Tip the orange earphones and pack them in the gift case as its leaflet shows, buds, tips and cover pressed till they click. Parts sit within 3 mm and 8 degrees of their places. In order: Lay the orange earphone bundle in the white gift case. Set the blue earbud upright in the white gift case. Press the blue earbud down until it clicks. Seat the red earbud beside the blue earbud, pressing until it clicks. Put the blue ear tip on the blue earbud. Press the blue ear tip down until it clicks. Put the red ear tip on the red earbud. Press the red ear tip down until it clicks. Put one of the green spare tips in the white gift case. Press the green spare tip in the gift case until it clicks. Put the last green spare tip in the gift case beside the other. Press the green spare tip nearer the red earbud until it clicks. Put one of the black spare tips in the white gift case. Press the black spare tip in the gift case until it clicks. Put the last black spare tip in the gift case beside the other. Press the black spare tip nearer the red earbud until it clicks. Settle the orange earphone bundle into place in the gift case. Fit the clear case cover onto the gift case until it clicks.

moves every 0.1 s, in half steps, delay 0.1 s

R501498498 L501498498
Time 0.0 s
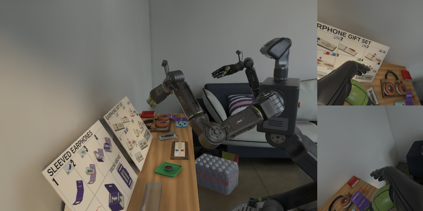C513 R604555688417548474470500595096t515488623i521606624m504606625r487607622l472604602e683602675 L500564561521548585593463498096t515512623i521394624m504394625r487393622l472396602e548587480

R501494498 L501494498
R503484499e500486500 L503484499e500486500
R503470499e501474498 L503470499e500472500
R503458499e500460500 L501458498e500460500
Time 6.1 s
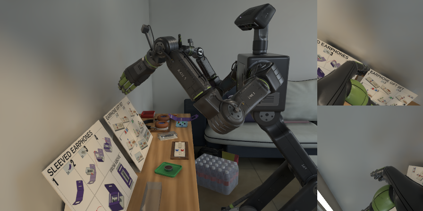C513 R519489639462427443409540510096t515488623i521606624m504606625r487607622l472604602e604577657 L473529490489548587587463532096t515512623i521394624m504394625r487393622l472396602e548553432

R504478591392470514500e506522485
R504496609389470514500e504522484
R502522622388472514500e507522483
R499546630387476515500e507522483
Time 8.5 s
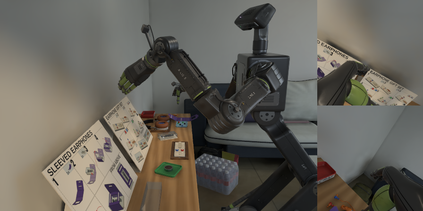C513 R532602706478594528481468593096t515488623i521606624m504606625r487607622l472604602e609597638 L473529490489548587588463532096t515512623i521394624m504394625r487393622l472396602e548553432

R502498501
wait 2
Ri499500500m500490500r500497501
Ri497500500m500466493r500476499l501488505
Ri495500500m501446471r501442481l505457504
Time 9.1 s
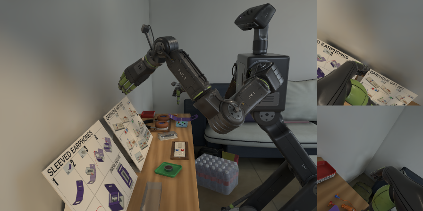C513 R532602706479594528481468593096t515488623i520606624m504599625r487604622l472604603e609597638 L473529490489548587588463532096t515512623i521394624m504394625r487393622l472396602e548553432

Ri495500500m502452457r502441455l507438480
Rm501475463r503465451l505452456
Rl503480459
Rm501498493
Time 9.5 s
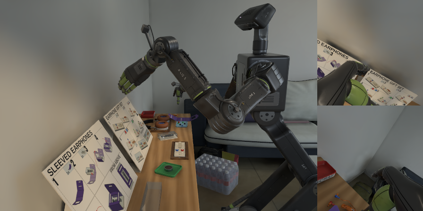C513 R532602706479594528481468593072t515488623i515605624m506544581r490540575l479538574e609597638 L473529490489548587588463532096t515512623i521394624m504394625r487393622l472396602e548553432

Rm501500495l500501493
Rr500500498
Rr500500498l500501497
Rr500500498
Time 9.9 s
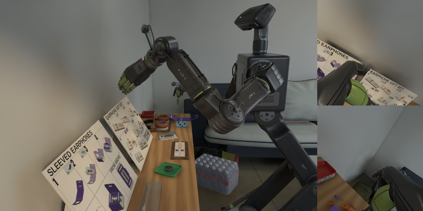C513 R532602706479594528481468593072t515488623i515605624m507544575r490540568l479539560e609597638 L473529490489548587588463532096t515512623i521394624m504394625r487393622l472396602e548553432

Rr500500498
Rt500504502i500492502r500500498
R497514505491502495500t500512501i500482498
R493532512481506489500t500513501i500484497
R491542516475506487500t500512500i500488489
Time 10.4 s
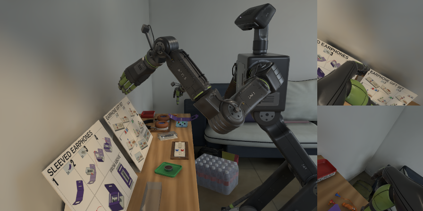C513 R531606707483596521482475595054t515498626i515588623m507544575r490540566l479539560e605595639 L473529490489548587588463532096t515512623i521394624m504394625r487393622l472396602e548553432

R491544516474506486500t500506499i501488485
R490544515474506486500t500502497i501489488
R491542516475506484500t500506493i501490494
R491542516476506485500t500511484i501491499
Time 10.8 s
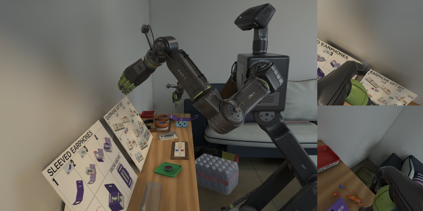C513 R529616710495600503485497599038t516506622i516574608m507544575r490540566l479539560e596590642 L473529491489548587588463532096t515512623i521394624m504394625r487393622l472396602e548553432

R492540514477506487500t501511484i501494499
R496524507486504492500t501509489i501496499
R501506503495502497500t501509496i500498500
Rt501508499i500499500
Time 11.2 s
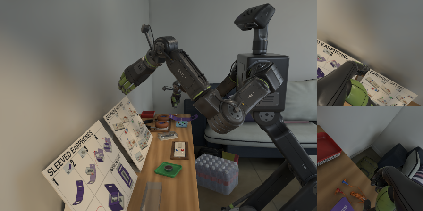C513 R528622711501600491488509599021t517520607i517567607m507544575r490540566l479539560e590585644 L473529491489549587587463532096t515512623i521394624m504394625r487393622l472396602e548553432

Rt500503499i501496499m500500499r500500499l500500499
Rt499500500i500499500r500501500l501500500
Rt500502500l500500501
Rl500500501
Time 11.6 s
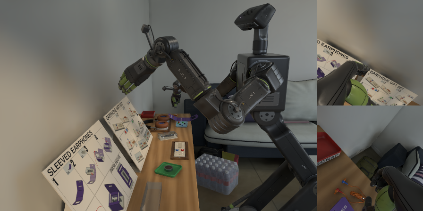C513 R528622711501600491488509599016t516524606i517565607m507544574r490540566l479539560e590585644 L473529490489548587587463532096t515512623i521394624m504394625r487393622l472396602e548553432

R501498498t501506498i501494498m500500499r500500498l500500499
Rt501502500i500501500m500500501r500499500l500500499
R502496496
Rt500499501r500500501l500500501
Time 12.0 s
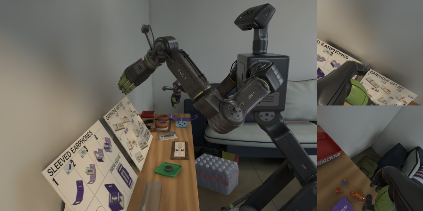C513 R528622711501600491488509599012t518528606i518565607m507544574r490540566l479539559e590585644 L473529491489548587588463532096t515512623i521394624m504394625r487393622l472396602e548553432

hold
hold
R504498493500496500500t499497500i499503500
R505498487500494500500
R505498491500496500500i500502500
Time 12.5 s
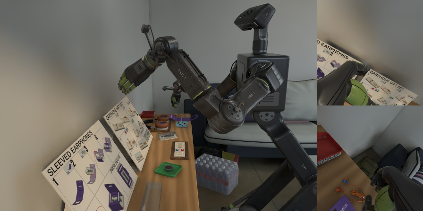C513 R528622710501600491486509599016t517525606i517569608m507544575r490540566l479539560e591586644 L473529491489548587588463532096t515512623i521394624m504394625r487393622l472396602e548553432

R502498496t500499500
hold
hold
R503524499
R502550501
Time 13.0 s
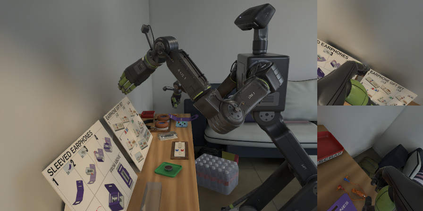C513 R528624709502600491485509598017t517525606i517569608m507544575r490540566l479539560e591587643 L473529490489548587588463532096t515512623i521394624m504394625r487393622l472396602e548552432

R500556500
R500548500
R503538499
R503528499
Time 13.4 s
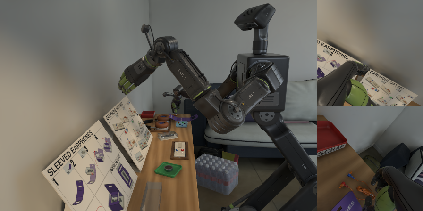C513 R528635709502600491485509598017t517525606i517569608m507544575r490540566l479539560e591588642 L473529491489548587587463532096t515512623i521394624m504394625r487393622l472396602e548553432

R501514498
hold
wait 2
R503498499t501505500i501495500
hold
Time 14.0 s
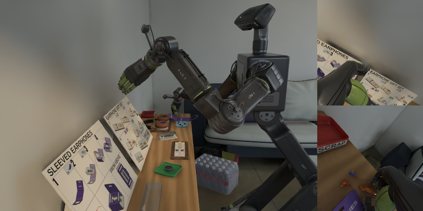C513 R528637709502600491485509599017t517525606i517569608m507544575r490540566l479539560e591588641 L473529490489548587588463532096t515512623i521394624m504394625r487393622l472396602e548553432

Ri500495500
Ri500495500
Rt500501500i500495500
Rt500502500i501495500
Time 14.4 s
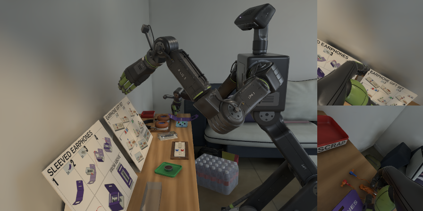C513 R528637709502600491485509599008t518530606i518562608m507544575r490540566l479539560e591588641 L473529490489548587588463532096t515512623i521394624m504394625r487393622l472396602e548553432

Rt500503500i501495500
Rt500504500i501495500
Rt500504500i500495500
Rt500501499i500498499m500500499r500500499l500500499
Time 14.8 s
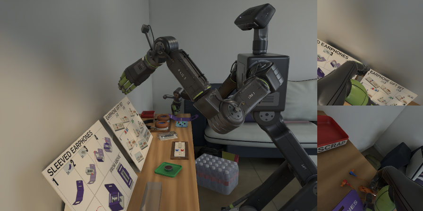C513 R528637709501600492485509599004t518532607i519558609m507544575r490540566l479539560e591588641 L473529490489548587588463532096t515512623i521394624m504394625r487393622l472396602e548553432

Rt501503497i501496497m500500497r500500497l500500497
Rl501500497
Rt500505498i501495498m500500497r500500497
Rm500500497r500500497l501501498
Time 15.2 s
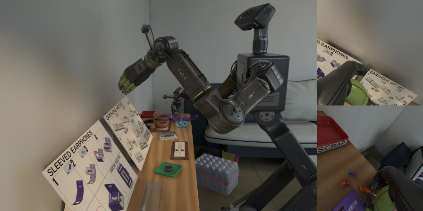C513 R528637709502600492485509599003t518533606i519558608m507544572r490540564l479539557e591588641 L473529490489548587588463532096t515512623i521394624m504394625r487393622l472396602e548553432

hold
Rm500500497r500500497l500500498
Ri501494497m500500497r500500497l500500498
R502490501
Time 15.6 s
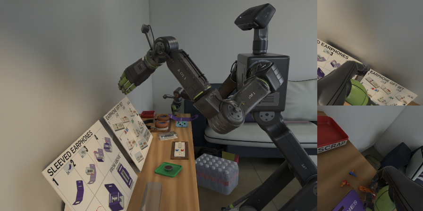C513 R528637709501600492485509599003t518533607i519558609m507544568r491540560l479540555e591588641 L473529490489548587588463532096t515512623i521394624m504394625r487393622l472396602e548553432

R504472502m500500497r499501498l500501498
R504444505504500502500
R507420504511500501500t500502499i500498500m500501498l500501499
R508404502515500501500t500502501i500499502m499500509r500500508l500498507
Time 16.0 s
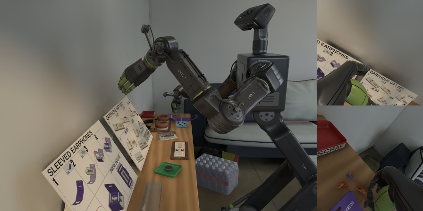C513 R529629710501600493485507599000t518537605i520552606m507544565r490541558l478541553e593588642 L473529491489548587588463532096t515512623i521394624m504394625r487393622l472396602e548553432

R510398503515500501500t500502502
R511400501514500503500t500503501r500500506e508488518
R508406498512500502500t500504500
R506442497509500500500t500501499
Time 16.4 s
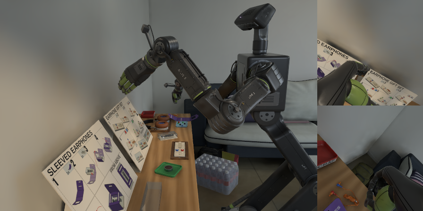C513 R530608711499600505485495599000t518539607i520552608m506544574r490540566l478539560e595586645 L473529490489548587588463532096t515512623i521394624m504394625r487393622l472396602e548552432

Rt500502498i500497498m500500499r500500499l501500499
Rm501500497r500500497l501501498
R503498499t500502499r500500498l501500498
R501510498497500501500t500500499i500500499
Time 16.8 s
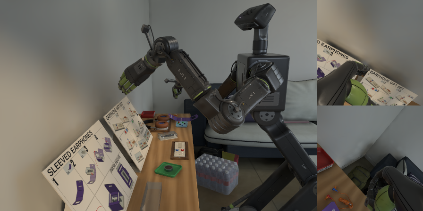C513 R530603711499600508485492599000t518539606i519551607m506544572r490540564l479539558e595586645 L473529490489548587587463532096t515512623i521394624m504394625r487393622l472396602e548552432

R499528497496502500500t500495500i499507500m500500501r500500501l500500501
R497540496494502499500t500491501i498513500m499500502r500500502
R497542496491502500500t500490503i498513501r500500502l500500502
R499542497491502500500t500493502m500500502
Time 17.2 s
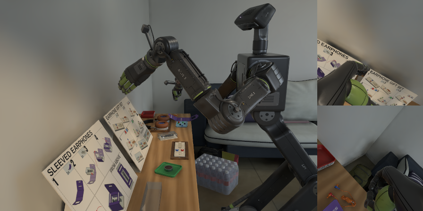C513 R530609710500600504486496599004t517533606i518560607m506544573r490540565l479539559e594587644 L473529490489548587588463532096t515512623i521394624m504394625r487393622l472396602e548552432

R499540497493502501500t500497499
R497540496494502499500t500499499
R497542496492502498500t500500499
R497540496491502500500
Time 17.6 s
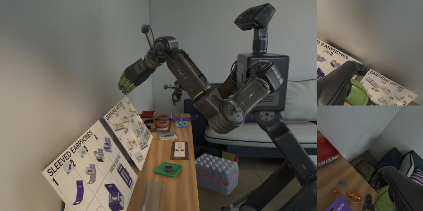C513 R529619709501600498488502599011t517528606i517566608m506544574r490540566l479539560e593588643 L473529491489548587588463532096t515512623i521394624m504394625r487393622l472396602e548552432

R499540497493502501500
R499526497496502500500
R501510498
hold
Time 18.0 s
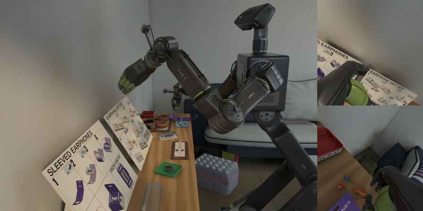C513 R529626709501600493489507599011t517529606i517566608m506544574r490540566l479539560e592588642 L473529491489548587588463532096t515512623i521394624m504394625r487393622l472396602e548552432

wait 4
R502496501
hold
hold
hold
R500520500500498500500
R499538502
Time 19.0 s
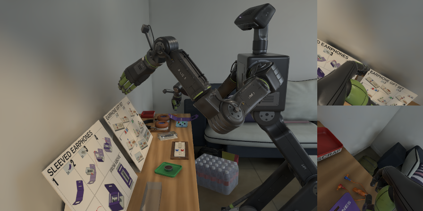C513 R529626709501600493489507599011t517529606i517566608m506544574r490540566l479539560e592588642 L473529490489548587588463532096t515512623i521394624m504394625r487393622l472396602e548552432

R500542500
R500532500
R501526498
R501520498
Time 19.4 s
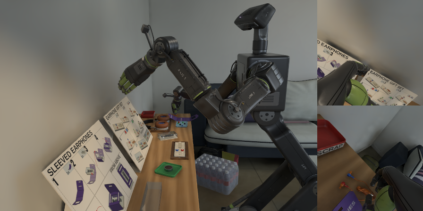C513 R528635709501600493488507599011t517529606i517566608m506544574r490540566l479539560e591589641 L473529491489548587587463532096t515512623i521394624m504394625r487393622l472396602e548552432

R501512498
hold
hold
hold
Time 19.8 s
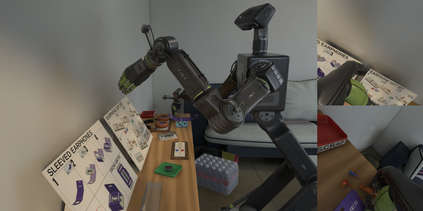C513 R528638709501600493488507599011t517529606i517566608m506544574r490540566l479539560e591589640 L473529490489548587588463532096t515512623i521394624m504394625r487393622l472396602e548552432

Rt500505500i501495500
hold
Ri501495500
Ri500495500
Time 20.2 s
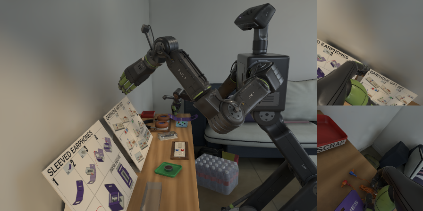C513 R528638709501600493488507599005t517533606i518562608m506544574r490540566l479539560e591589640 L473529490489548587588463532096t515512623i521394624m504394625r487393622l472396602e548552432

Rt500501500i500495500
Ri500499500
Rt500500499i500498498l500500499
Rt501502498i501496497m500500497r500500497l500500497
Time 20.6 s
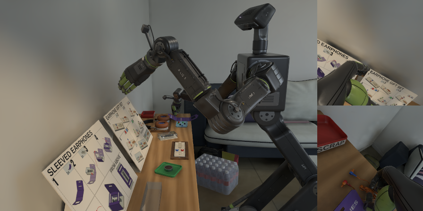C513 R528638709501600493488507599003t517533607i518559609m507544574r490540566l479539560e591589640 L473529490489548587588463532096t515512623i521394624m504394625r487393622l472396602e548552432

Rl501500497
Rt500504498i501495498m500500497r500500497
Rm500500497r500500497l501501498
Rm500500497l500500498
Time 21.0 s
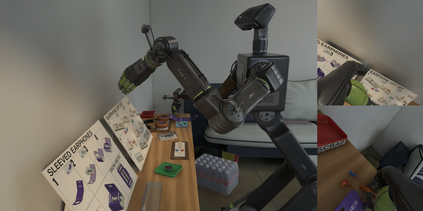C513 R528638709501600493488507599003t518533606i518558608m507544571r490540563l479539557e591589640 L473529490489548587588463532096t515512623i521394624m504394625r487393622l472396602e548552432

Rt500503499m500500497r500500497l500500498
R503492499m500500497l500500498
R502484501
R503474504m500500497r500501498l500501499
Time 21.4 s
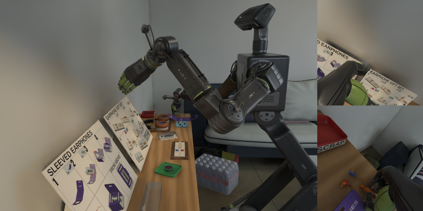C513 R528637709501600493488507599003t518533607i518558608m507544567r490540559l479540554e591589641 L473529490489548587588463532096t515512623i521394624m504394625r487393622l472396602e548552432

R503462504502498501500
R505444503504498500500
R506426501508500502500r499501499l500501499
R508412502512500502500
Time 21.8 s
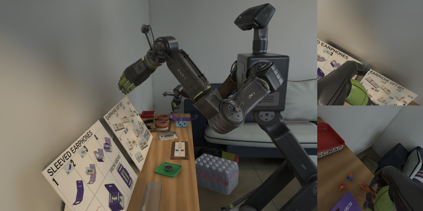C513 R529627710501600496488504599003t518533607i518558608m507544564r490541558l478540553e593588642 L473529491489548587588463532096t515512623i521394624m504394625r487393622l472396602e548552432

R510406503513500501500
R509404500513500501500
R508406498512500502500
R510418482511498504500e510496510
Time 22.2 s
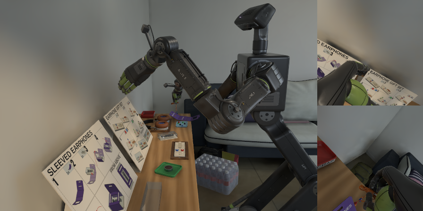C513 R530608711499600506487494599003t518533607i518558608m507544564r490542557l478541552e594587644 L473529490489548587588463532096t515512623i521394624m504394625r487393622l472396602e548552432

R511436458511492506500
R512460429510484508500
R511478406510478510500
R513488393509476512500
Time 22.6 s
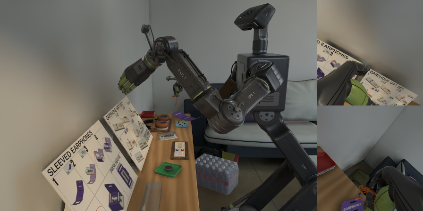C513 R532596700493599514480485597003t518533607i518558608m507544564r490542557l478541552e601592641 L473529491489548587588463532096t515512623i521394624m504394625r487393622l472396602e548553432

R512492390509476512500
R512494390509476512500e552536460
R510496391508476511500e551530462
R507496392507476508500e539524462
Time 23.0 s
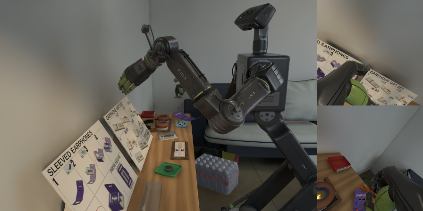C513 R534594677481596520465475590003t518533607i518558608m507544564r490542557l478541552e612601632 L473529490489548587588463532096t515512623i521394624m504394625r487393622l472396602e548553432

R500498393502474505500e526520464
R493502391499474502500e515516469
R488504393498474499500
R487506395498474499500
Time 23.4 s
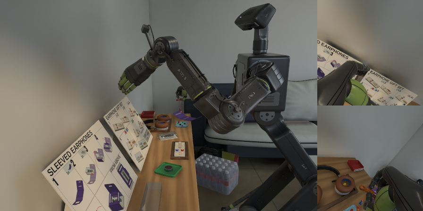C513 R533593654475595517450472582003t518533607i518558608m507544564r490542557l478541552e616604625 L473529490489548587588463532096t515512623i521394624m504394625r487393622l472396602e548552432

R486504397497474501500
R489504396497474501500
R489504396496474500500e491508475
R486504397496474498500
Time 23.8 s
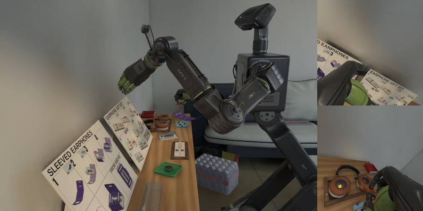C513 R530595630472595511435473571003t518533607i518558608m507544564r490542557l478541552e615607618 L473529490489548587587463532096t515512623i521394624m504394625r487393622l472396602e548553432

R486502397498474499500
R489502396497474501500
R488502397497474501500t499503498r500501500e484504475
R487504399497472501500e477498492
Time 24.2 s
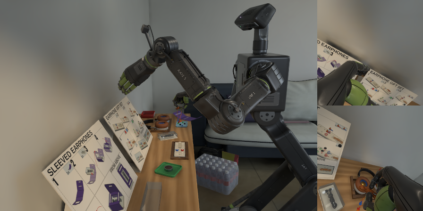C513 R527595607471595504423474558003t518533607i518558608m507544564r490542557l478541552e611608612 L473529490489548587587463532096t515512623i521394624m504394625r487393622l472396602e548552432

R488506402497474501500e474498497
R490508410498476499500e469496499
R491508420502480496500e464492503
R493510430505484496500e467494493
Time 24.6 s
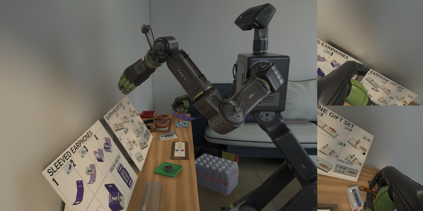C513 R524597586471596499413474543003t517533606i518558608m507544564r490542557l478541552e605607611 L473529490489548587587463532096t515512623i521394624m504394625r487393622l472396602e548552432

R493512437505486496500e477498480
R494514440505486496500e480502473
R494514440505484496500
R494514440505484496500
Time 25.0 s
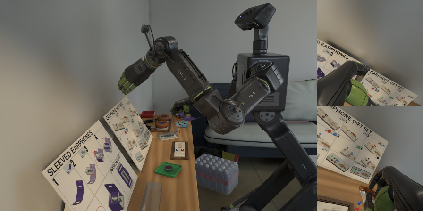C513 R522600572474597500408475532003t517533606i518558608m507544564r490542557l478541552e600607606 L473529490489548587588463532096t515512623i521394624m504394625r487393622l472396602e548553432

R493512439504486497500
R493514439504486497500
R494514440505486496500
R494514440505486496500
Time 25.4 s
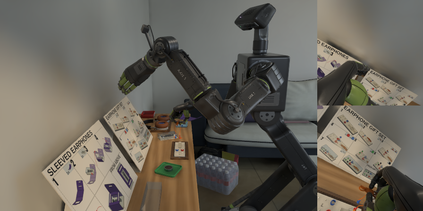C513 R521603559477597501405477521003t517533606i518558608m507544564r490542557l478541552e596607599 L473529490489548587587463532096t515512623i521394624m504394625r487393622l472396602e548552432

R494512440505486496500e478494474
R497510455504488497500
R500504479
R502498496500498500500
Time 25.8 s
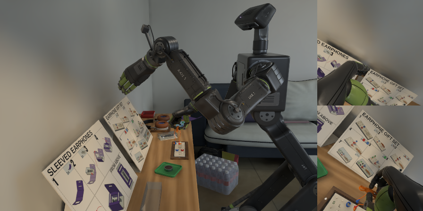C513 R519606548479598503403479511003t517533606i518558608m507544564r490542557l478541552e593606595 L473529490489548587587463532096t515512623i521394624m504394625r487393622l472396602e548552432

hold
hold
hold
hold
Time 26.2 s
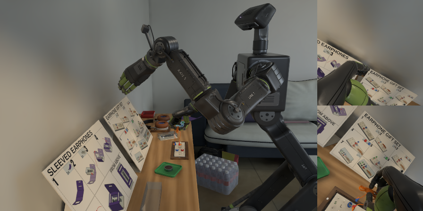C513 R519606547479598503403479511003t517533606i518558608m507544564r490542557l478541552e593606595 L473529490489548587588463532096t515512623i521394624m504394625r487393622l472396602e548552432

hold
R503500504
hold
hold
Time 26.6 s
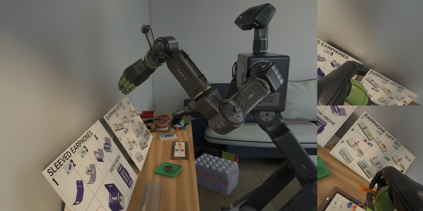C513 R520606548479598503403479511003t517533606i518558608m507544564r490542557l478541552e593606595 L473529490489548587588463532096t515512623i521394624m504394625r487393622l472396602e548552432

hold
hold
R503512504500494500500
R505526507499488497500
